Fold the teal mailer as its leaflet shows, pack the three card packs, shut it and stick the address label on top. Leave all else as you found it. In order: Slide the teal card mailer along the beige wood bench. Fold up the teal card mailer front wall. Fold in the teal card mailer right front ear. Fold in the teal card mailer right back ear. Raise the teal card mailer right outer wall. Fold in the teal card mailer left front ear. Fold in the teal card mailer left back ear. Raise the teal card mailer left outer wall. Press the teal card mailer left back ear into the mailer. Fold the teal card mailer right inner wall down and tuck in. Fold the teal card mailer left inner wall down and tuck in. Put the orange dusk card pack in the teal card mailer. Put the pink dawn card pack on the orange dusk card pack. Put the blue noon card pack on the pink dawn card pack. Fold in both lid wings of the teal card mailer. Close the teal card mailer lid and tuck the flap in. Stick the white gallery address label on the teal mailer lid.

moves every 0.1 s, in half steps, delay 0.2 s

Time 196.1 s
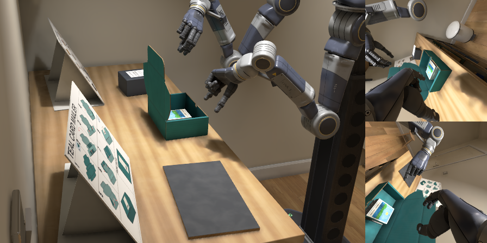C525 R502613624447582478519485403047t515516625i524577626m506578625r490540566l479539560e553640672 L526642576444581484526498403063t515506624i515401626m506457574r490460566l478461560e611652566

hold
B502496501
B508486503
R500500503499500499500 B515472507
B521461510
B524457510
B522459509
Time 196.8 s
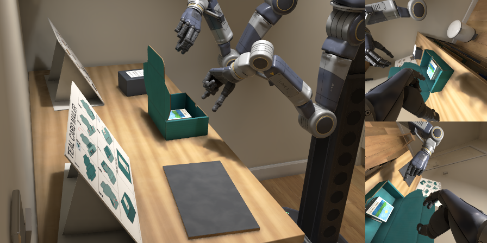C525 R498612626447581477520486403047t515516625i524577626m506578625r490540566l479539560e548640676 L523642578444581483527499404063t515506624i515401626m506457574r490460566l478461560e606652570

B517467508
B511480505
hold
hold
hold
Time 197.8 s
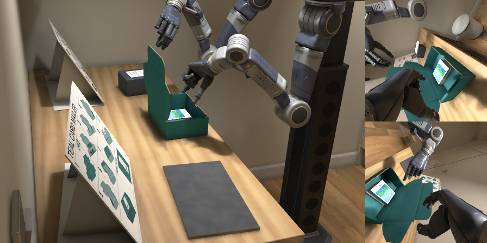C525 R482613638448582475523485404047t515516625i524577626m506578625r490540566l479539560e531640689 L508642591445582481530498405063t515506624i515401626m506457574r490460566l478461560e593652585

hold
hold
hold
Lt500501500i501498500m500500508r500501503
Lt500503499i503496499m499490530r500502518l501502510
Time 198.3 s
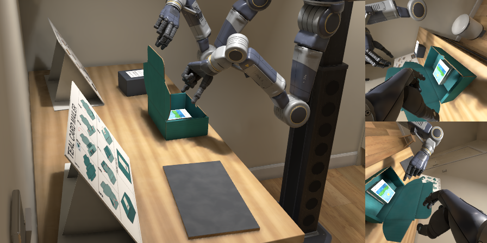C525 R482613638448582475523485404047t515516625i524577626m506578625r490540566l479539560e531640689 L508642592445582481530498405063t515506624i515401626m506457574r490460566l478461560e593652585

Lt500505499i505495499m498462547r497479547l500495533
Lt500505499i505495499m498441539r496446551l496466547
Lm499448518r496435532l491438532
Lm500476503r500459508
Lm500491500r501483499l499472495
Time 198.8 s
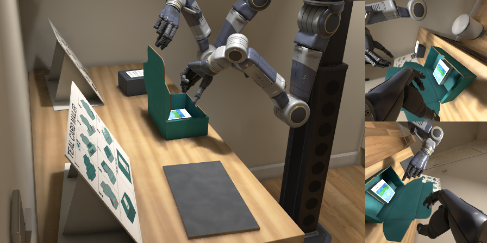C525 R482613638448582475523485404047t515516625i524577626m506578625r490540566l479539560e531640689 L508642592445582481530498405088t515511623i520395624m504422623r488441614l478455595e593652585

Lr501492499l501488494
Lm500497500
Ri500501500
Rt500495501i500507501m500503500r500500503 Ll499496498
Rt500486501i499517501m499512501r500500519l501497509
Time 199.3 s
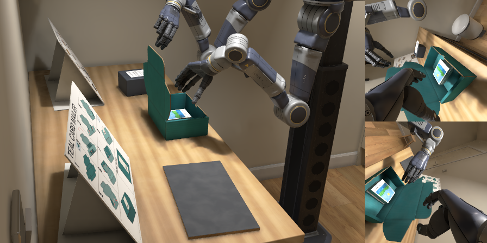C525 R482613638448582475523485404047t515516625i524577626m506578625r490540566l479539560e531640689 L508642592445582481530498405096t515512623i521394624m504395626r487395622l473401605e592652585

Rt500478500i498520500m498521501r498521547l500505533
Rt500478498i497517499m498523500r497553551l496535547
Rt500486497i498510498m499517498r498564532l491564532
Ri499506498l493557508
Rm500503499r501519498l497531494
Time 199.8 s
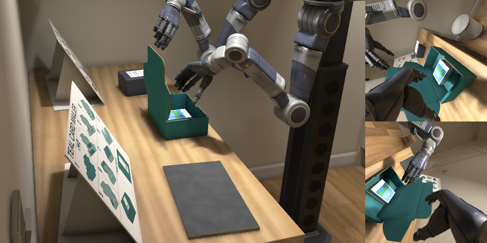C525 R482613638448582475523485404089t515494625i522600626m505598627r488560614l479545595e531640689 L508642592445582481530498405096t515512623i521394624m504394626r487393622l472395602e593652585

Rr500507499l500509495
Rl500505497
Rl500503498
Rl501500500
Rl500499501
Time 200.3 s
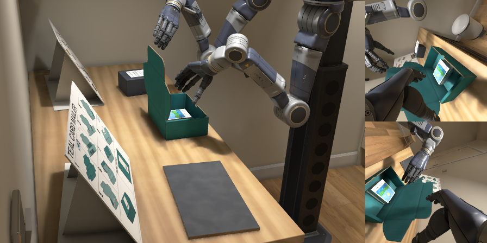C525 R482613638448582475523485404096t515488623i521602625m504606625r487607622l472603603e531640689 L508642592445582481530498405096t515512623i521394624m504394626r487393622l472395602e593652585

hold
Rl500501499
hold
hold
hold
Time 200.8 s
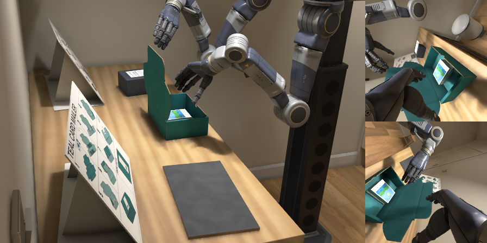C525 R482613638448582475523485404096t515488623i521602625m504606625r487607622l472602603e531640689 L508642592445582481530498405096t515512623i521394624m504394626r487393622l472395602e593652585

Rl499503498
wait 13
R496488502497512492500t500508501i500498500m500496500r500496500l499496502 L499474501508488497500t500492501i500503501m500503499r500503500l500502501
R490478502495524482500t500517501i500489500m500487500r500488500l500489505 L496450504515474492500t500484501i500512501m500512499r500512500l500509505
R486478504493528478500t500516501m500487500l500488505 L495442506518470489500t500485501m500512500
R483482504493530478500t500513500i500492499m500487500r500490499l500488502 L493442505519470490500t500488500i500512500m500513500r500511500l500507503
R482486505495530479500t500514500i500491499m500487500r500489500l500488501 L493442505519470490500t500487500i500511500m500513500r500512500l501510503
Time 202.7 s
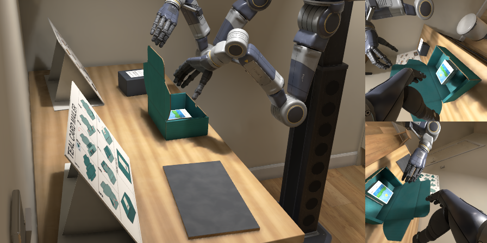C525 R481611639452585478513482403088t515496624i521598627m504601625r487602622l473595607e528639688 L507637592450584481539502408090t515504624i521399626m504399625r487398622l472399604e588650583

R482488508493528481500t500514500i500488500m500488500r500489500l500490499 L496442504519470490500t500486500i500512500m500512500r500512500l500512502
R481494510493528481500t500513500i500488500m500488500r500488500l500492500 L496444504519470490500t500486500i500512500m500512500r500512500l500512501
R481498510493528481500t500504500i500488500m499488500r500488500l500496500 L495446503519468490500i500512500m500512500r500512500
R479502511493528481500t500501500i500495500m499495500r500488500l500497500 L490450499518470489500t500498500i500505500m500505500r500510500l500508499
R477504511495530479500t500502500i500495500m500495500r500495500 L487454494518470489500t500499500i500505500m500505500r500505500l500503500
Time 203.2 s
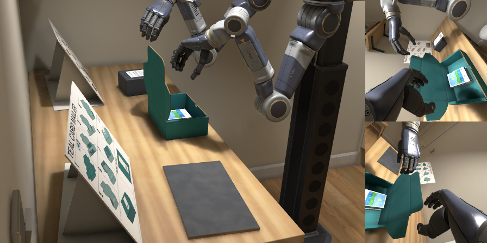C525 R475608641465592484481476405047t515518624i521580625m505580625r487584622l473577609e524635685 L506621593464592484564513425049t515483624i521419625m504419625r487418622l473418610e573644579

R477508511495530479500t500499500i500499500m500501500r500496500 L484462488518470492500i500502500m500501500r500503500l500503500
R481510510493528481500t500506499i500496499m500498500 L481470483518470492500t500493499i500505500m500502500
R485512511493528481500t500502500i500498500 L476478476519470490500t500498500i500502500
R488514511492528479500t500507499i500496500m500498500 L473484470519470490500t500492498i500505499m500503499
R491516508493528478500t500499500i500501500m500501500 L470492465516470491500t500503500i500499500m500501500
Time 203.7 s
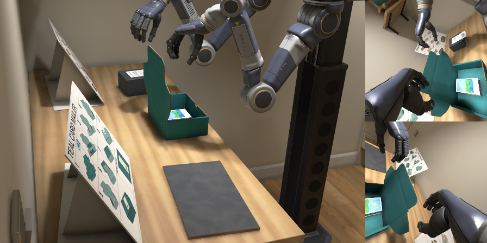C525 R469610644480597486451477416037t515521624i521572625m504574625r487572622l473574609e523633684 L502610591476597493585517449035t515478624i521428625m504427625r487428622l473425610e561635577

R493520507495528479500i500501500m500499500 L467498462516470491500i500499500
R496522507493528481500 L472506462518470492500
R499524507493530481500m500499500 L478512464518470492500
R502524507495530479500 L484520467518470492500
R503526505495528479500 L490526469518470492500
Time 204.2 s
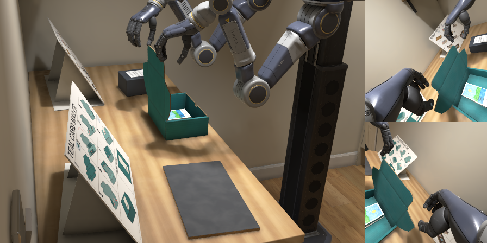C525 R467615646496598482426485434034t515523624i521571625m504572625r487572622l473574609e524634683 L493609582487599505597514479034t515478624i521429625m504428625r487428622l473425609e557631576

R500526506495528479500 L498532472518470489500
R500524506495526482500 L506538476518470489500
R502514504497516489500 L512544478518470492500
R503504503 L516544482515472492500
L511526491510482495500
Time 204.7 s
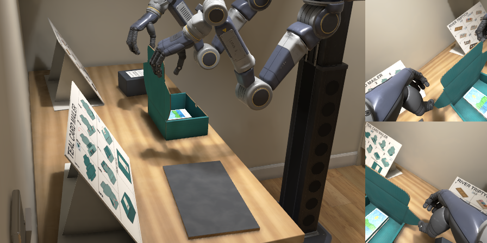C525 R467623647510596476409499458034t515522624i521571625m504571625r487572622l473574609e527637681 L491617574493598520599505510035t515478624i521429625m504428625r487428622l473425609e559634577

hold
hold
L501498501
hold
hold
R504514496497500500500t500504500i500496500m500496500r500495500l500495500 L502514504503500500500t500496500i500505500m500504500r500505500l500504500
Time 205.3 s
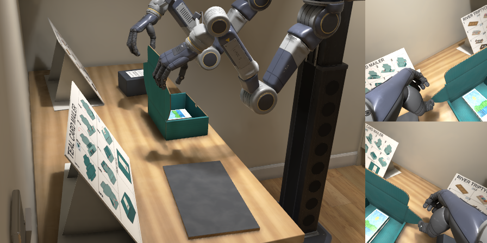C525 R467623647511596475408500460034t515522624i521571625m504571625r487572622l473574609e528637681 L492623572493596527597500524035t515478624i521429625m504428625r487428622l473425609e563637578

R507532493496500499500 L500532508
R508538491496500499500i500496500m500495500r500494500l500495500 L499538513504500501500t500496500i500505500m500505500r500506500l500504500
R505536491496500499500t500503500i500496500m500495500r500494500l500495500 L499536513504500501500t500497500i500505500m500505500r500506500l500505500
R505536491496500499500i500496500m500496500r500494500l500495500 L501536511504500501500t500497500i500505500m500504500r500506500l500505500
R505536491496500499500t500503500i500495500m500495500r500494500l500495500 L499536510504500501500t500497500i500505500m500505500r500506500l500505500
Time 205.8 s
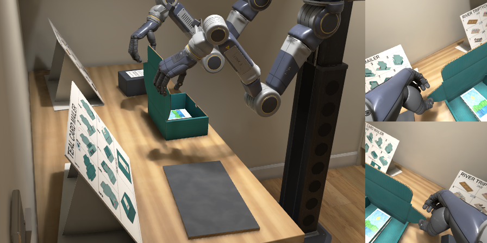C525 R468630645512595472408500460026t515526624i521567625m504567625r487566622l473568609e532640682 L492630574493595529597500524026t515474624i521434625m504433625r487434622l472430610e567640580

R505536491497500497500t500503500i500495500m500495500r500494500l500495500 L499536510504500501500t500497500i500505500m500505500r500506500l500506500
R507534493497500497500t500503500i500495500m500495500r500494500l500495500 L499534510503500503500t500496500i500505500m500505500r500506500l500506500
R504520496t500503500i500495500m500495500r500494500l500495500 L502520507i500505500m500505500r500506500l500506500
R504506498497502500500t499503500i500495500m500495500r500494500l500495500 L504506504501498501500t500496500i500505500m500505500r500506500l500506500
R510500504493514499500t499504500i500495500m500495500l500495500 L509498502506486503500t500496500i500506500m500505500l500506500
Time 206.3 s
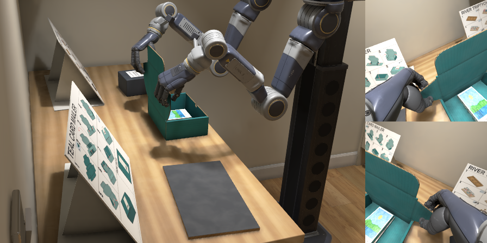C525 R469640643514594469408500460014t516530624i521560625m504559625r487556622l472560609e539645683 L491640576492594533597500524013t515469624i521442626m504441625r487444622l472439610e573645584

R516498506489526498500t500504500i500495500m500495500l500495500 L514498505513474504500t500496500i500506500m500505500l500505500
R519498506487532496500t500504500i500495500m500495500 L520500507514468505500t499496500m500505500
R521500503486532495500t500504500i500496500m500497500 L520500510513468506500t499496500
R521500500484532497500t500501500i500499500m500499500r500498499l500497500 L516500512513468506500t500498500i500504499m500500499r500502499l501504500
R520500499486532498500t501506498i500497498m500499499l500496500 L515502513515468508500t501492498i499506498m500501499l501505500
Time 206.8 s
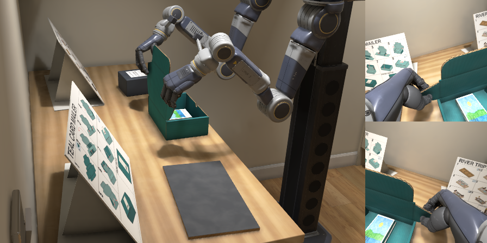C525 R471640643510591460403500476003t515535624i521553626m504552625r487552622l472553609e546648684 L494640577483591538592500540002t515465624i521448626m504448625r487448622l472446610e579648587

R520502496484532499500t502512496i500494497m501497498r501496498 L514502518513468509500t503486495i499508497m500503498r501504498
R521502495484532499500t503515495i500493497m501496498 L512502519512468508500t503484494m500504498
R522502490486532501500i499495498 L511502521512468511500t504483494i499509496m500505498
R522502485485532502500t504514496i499493498m500495498 L508502524511468512500
R522502482483532504500t504513496i499492497 L506502527511470512500t504485495i499511496r500502499
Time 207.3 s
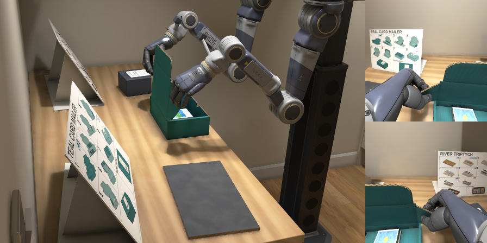C525 R475640643496584446400500507000t513537624i521550625m504552625r487552622l472549609e558652687 L497640580464584540575500567000t514463624i521450625m504448625r487448622l473451610e590652592

R521502479483530504500t504512496i499489496r500498499 L503502530511470512500i500513495
R519504476486530504500i499488495 L500502530511470512500
R517504472485530505500i499489496r500501500 L497502530509470514500
R517504469485528505500 L496502531508470515500i497515494m500501500
R517504469486528506500 L495500533505472515500
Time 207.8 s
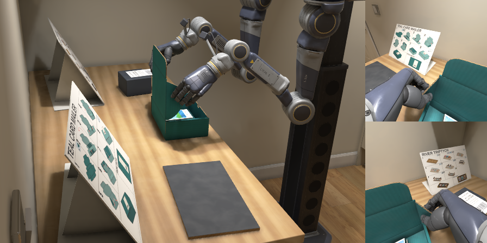C525 R479640641472575440409499542000t515539624i521553626m504551625r488549621l472549609e568654691 L498640584441575531547500589000t518462624i523446627m504451624r487451621l473452610e600653596

R514504469486530509500 L493502534505472515500t498487495
R512504468486526509500 L492502533505474515500
R508502473492514506500t500510496m500496498 L492500527505488510500t497489496m501505498
R507500477
Lt496490496
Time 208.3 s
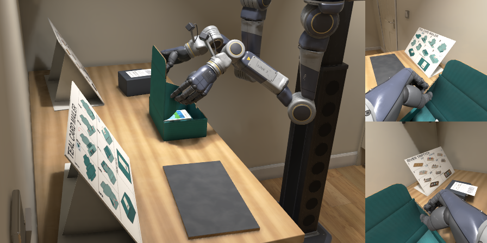C525 R480640637449565444426499567000t517539623i520556627m504552625r488550621l472549609e572654694 L497641587425565512517501598000t519460623i520442627m503447626r487451621l473452610e603654596

Rt498508497i500485494 L495498520
Rt499506498i500488496m501496498 Lt496493498i500515496m501505498
Rt500502499i500496499m500499499 Lt499498499i500505499m500502499
Rt500499500i500501500m500501500r500501500l500501500 Lt500501500i500499500m500499500r500499500l500499500
Rt500497500i500501500m500501500r500503500l500503500 Lt500502500i500499500m500498500r500497500l500498500
Rt500496500i500501499m500501499r500504500l500504500 Lt500503500i500499499m500498499r500496500l500496500
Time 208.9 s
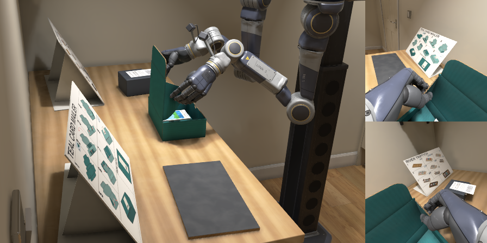C525 R480640637448564444427499568001t517540623i520558627m504554626r488550621l472549609e571654694 L497641588425565512516501599002t519460624i520441628m504446626r487451621l473452610e603654596

Rt500495500i500500499m500502499r500505500l500505500 Lt499503500i500496500m500497499r500495500l500495500
Rt499487501i500509498m500511499r500514501l500519500 Lt497513500i500490498m500489499r500490500l499481501
Rt499479501i500517496m500525499r500518501l500524500 Lt496525500i501483496m500481500r500480501l500474500
Rt498479501i501517496m501522498r500520501l500522500 Li502479492m501485500r500476501l500479500
Rt499488500i501516496m502518497r500513500l500513500 Lt498511500i503481493m501489500l501489499
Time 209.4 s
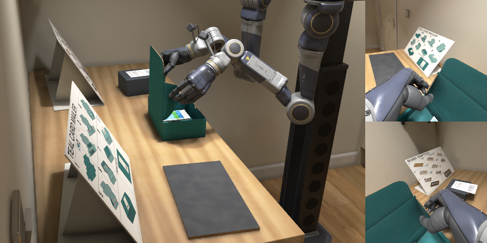C525 R481640635449564443425500567016t517533623i520567627m503561626r488558621l472558610e571654694 L496640590425564514519500598016t518467624i519433629m503440626r487444620l472443610e603654596

Ri501504500m501504499r500510499l501508500 Li501493499m501490499r500491500l500492499
Ri501497502m500498501r500507499 Li500504503m500492499
Li499508504m500494499
Li500506502m500499500
R500498503501498499500r500498500 L501498499499502499500i500504501m500503500
